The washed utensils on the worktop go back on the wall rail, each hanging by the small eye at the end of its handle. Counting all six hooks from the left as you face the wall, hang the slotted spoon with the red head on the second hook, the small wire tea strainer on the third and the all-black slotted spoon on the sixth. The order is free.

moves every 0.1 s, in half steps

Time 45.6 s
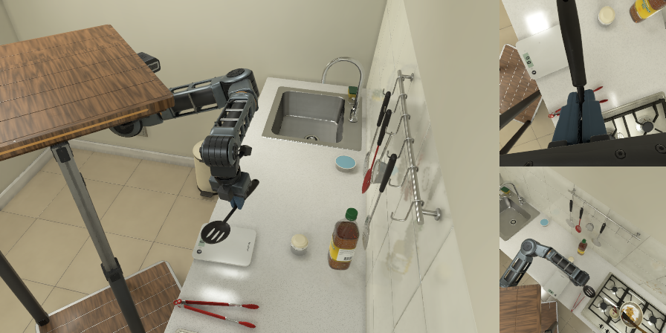C542 R497690425517597516589491456008e496645504

R523424492500574497500e493478517
R524428491502574494500e494480515
R525430489503574492500e494480515
R527430487503574492500e494482515
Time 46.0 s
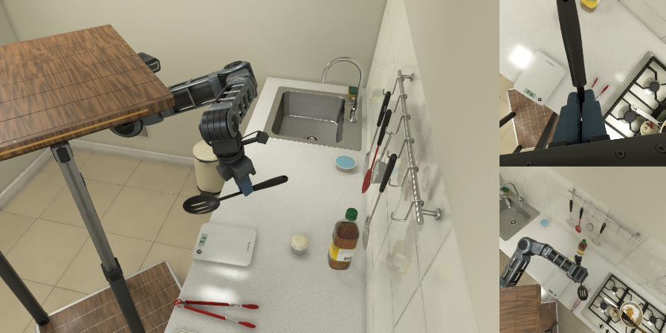C542 R503675423527596504551489415008e494640507

R527434487503574490500e495486516
R528436486502574487500e495488516
R531434481503572482500e497490515
R541426475501566476500e495488514
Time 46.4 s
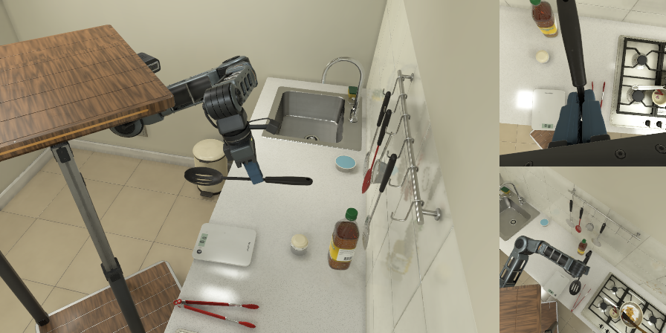C542 R510661419536593488498488401008e493637510

R550418469496560468500e493484512
R561412461492538457500e489476505
R575408448487514446500e493484482
R582412439485502442500e502508460
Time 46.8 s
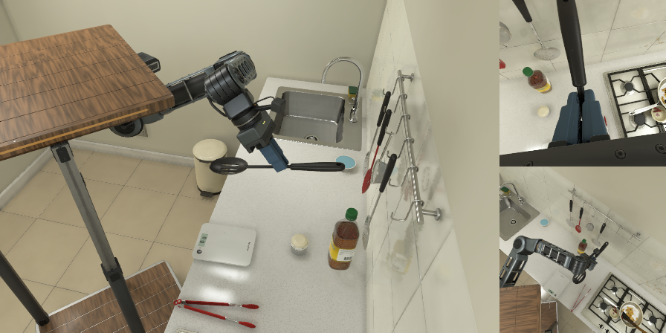C542 R526642410561575473471488405008e491633509

R585424431484496444500e507524446
R583438427487496453500e502520437
R574452426492496467500e499524427
R560470435494498481500e498522429
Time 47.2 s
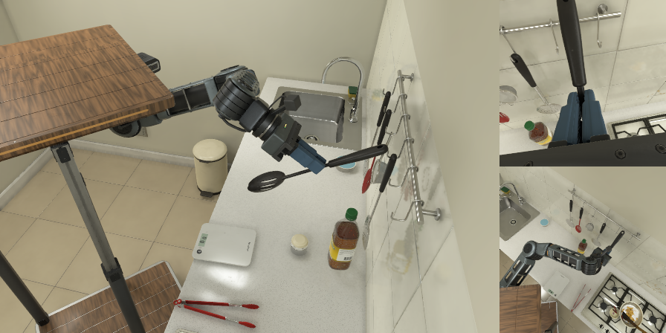C542 R544631395580552470471490405008e492637495

R546484444497498490500
R529492464
R514496478
R504496491498500499500
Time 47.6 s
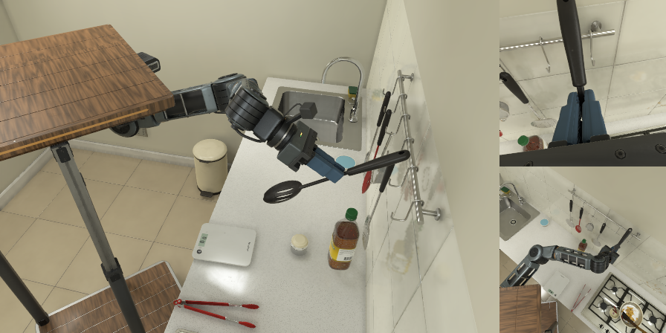C542 R550630388582550470471490405008e490639485

hold
hold
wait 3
R494498501
hold
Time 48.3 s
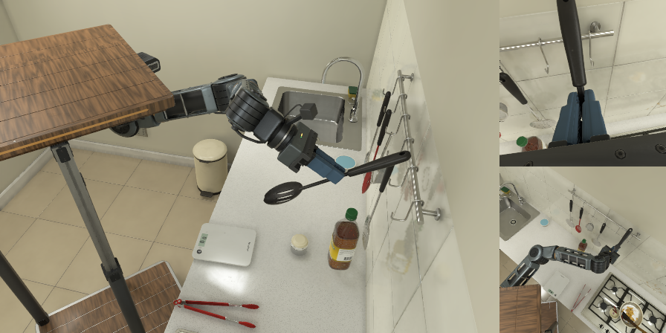C542 R550630388582549470471490405008e490639485

hold
hold
R489506487501500508500
R485518474505500521500
